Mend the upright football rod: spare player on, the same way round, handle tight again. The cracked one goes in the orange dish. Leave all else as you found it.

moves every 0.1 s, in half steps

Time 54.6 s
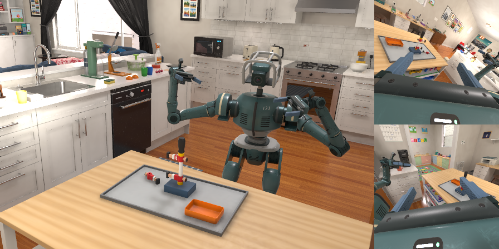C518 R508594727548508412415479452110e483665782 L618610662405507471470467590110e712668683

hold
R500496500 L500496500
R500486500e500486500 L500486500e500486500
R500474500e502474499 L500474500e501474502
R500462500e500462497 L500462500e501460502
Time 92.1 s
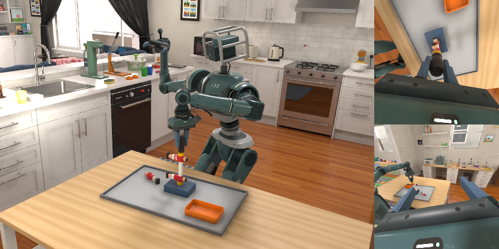C518 R449556769478508403404479520110e466626827 L499639593501600499423500436030e573595598

L499498498500388500500
L500496500500408500500
L500496500500432500500
L500496500500462500500
hold
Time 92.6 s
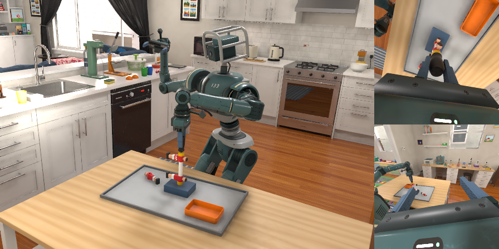C518 R449556769478508403404479520110e466626827 L499638593501600499475500403030e573595598

hold
hold
L500478500
L502462496500506500500
L509476481500528500500
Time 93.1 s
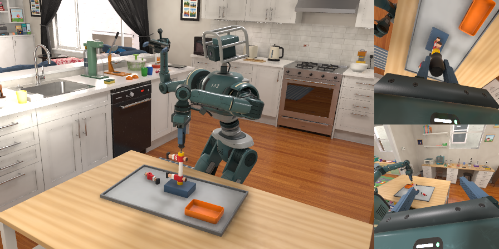C518 R449556769478508403404479520110e466626827 L499633593501600499471500404030e573594598

L515512462500554500500
L519550447500576500500e518516497
L517572441500588500500e518522497
L507582441498594501500e503522498
L491584443498594501500
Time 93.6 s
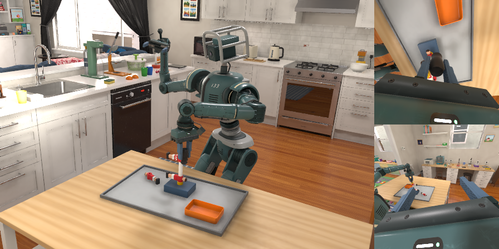C518 R449556769478508403404479520110e466626827 L502647580502600500419501441030e575598598

L470584448498596501500
L457586454500594500500
L455596461500584500500
L461604469498566501500
L475604483498540501500
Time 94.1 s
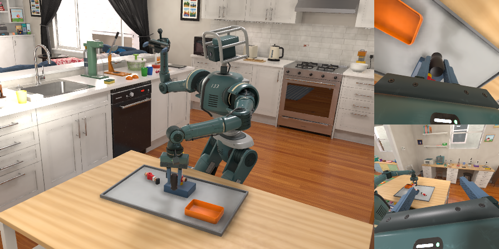C518 R449556769478508403404479520110e466626827 L493674568502600500402502518030e561607599

L491592494
L497570500
L498548501
L498522501
hold
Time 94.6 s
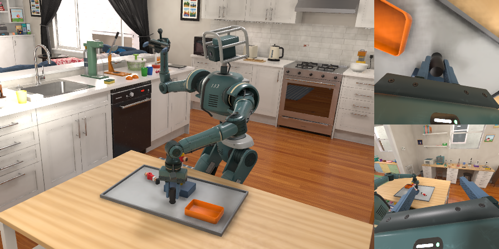C518 R449556769478508403404479520110e466626827 L492687568501600499402502520030e557614600

hold
hold
L500502500
hold
hold
hold
L500500500
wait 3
L500500500500500500510
L500500500500500500508
hold
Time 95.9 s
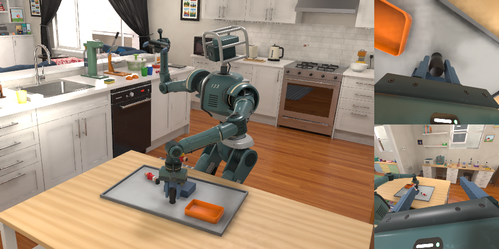C518 R449556769478508403404479520110e466626827 L492687568502600499402502520038e558614600

hold
L500496500
L500478500
L500456500
L501438502
